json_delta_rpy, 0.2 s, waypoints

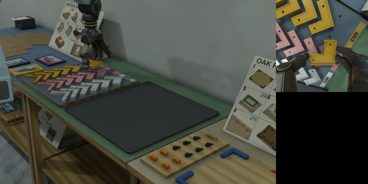R 602 530 80, 2 2 -100, 78 62 2, 82, tips 0 -53 176, 30 51 178, 0 52 178, -30 108 169. Base. Camera 117 -1204 693, 36 85 -40, 92 -39 1

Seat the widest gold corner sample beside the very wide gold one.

{"arm": {"position": {"x": -0.6, "y": 26.6, "z": -2.3}, "rotation": {"roll": 0.7, "pitch": 0.0, "yaw": 6.0}, "grip": 0.44, "thumb": {"thumb_x": 0.0, "thumb_y": 3.4, "thumb_z": -0.2}, "index": {"index_x": 0.0, "index_y": -2.7, "index_z": 0.0}, "middle": {"middle_x": 0.0, "middle_y": -4.2, "middle_z": 0.0}, "ring": {"ring_x": 0.0, "ring_y": 0.2, "ring_z": -0.2}}, "base": {"forward": 0.1, "left": 0.0, "turn_left": 0.0}}
